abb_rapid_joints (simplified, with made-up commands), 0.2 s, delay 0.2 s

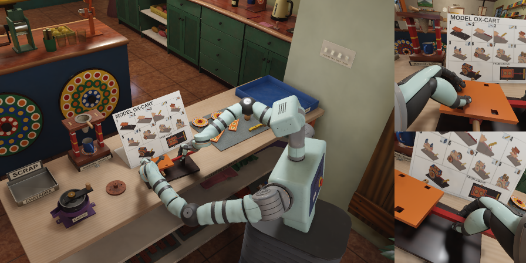R joints 104 38 -102 87 -142 70 -66, 633 -49 867, 17 36 -92, 79 -60 -9, 2, tips 13 34 104, 18 47 105, 4 50 105. L joints 67 34 -33 59 97 -54 40, 707 90 906, -5 -75 -66, -100 8 -1, 20, tips 13 -23 105, 18 -55 105, 4 -55 105. Torso joints 192. Base. Camera -68 1143 2088, 36 -71 -60, -88 -48 4
T_ROB_R: MoveAbsJ [104.0,38.1,-101.5,86.8,-142.0,70.1,-66.0], v10, fine, tool0;
T_ROB_R: g_MoveTo 2.2;
T_ROB_R: Set_thumb [13.1,33.6,103.9];
T_ROB_R: Set_index [17.6,46.8,105.0];
T_ROB_R: Set_middle [3.5,49.9,104.8];
T_ROB_L: MoveAbsJ [67.0,33.8,-32.7,58.6,97.4,-54.2,40.1], v10, fine, tool0;
T_ROB_L: g_MoveTo 20.2;
T_ROB_L: Set_thumb [12.8,-22.7,104.9];
T_ROB_L: Set_index [17.6,-55.5,105.5];
T_ROB_L: Set_middle [3.8,-55.4,105.4];
Set_torso [192.3];
Set_base [0.0,0.0,0.0];

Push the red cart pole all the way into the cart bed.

T_ROB_R: MoveAbsJ [101.1,40.0,-100.1,89.0,-146.9,66.6,-60.0], v60, fine, tool0;
T_ROB_R: g_MoveTo 0.0;
T_ROB_R: Set_thumb [13.1,37.1,102.9];
T_ROB_R: Set_index [17.6,42.6,103.9];
T_ROB_R: Set_middle [3.6,48.4,104.3];
T_ROB_L: MoveAbsJ [67.0,33.3,-32.9,57.6,97.5,-54.4,39.7], v30, fine, tool0;
T_ROB_L: g_MoveTo 23.4;
T_ROB_L: Set_thumb [12.9,-22.5,104.9];
T_ROB_L: Set_index [17.7,-55.9,105.9];
T_ROB_L: Set_middle [2.2,-62.2,108.2];
Set_base [0.1,-0.2,0.0];
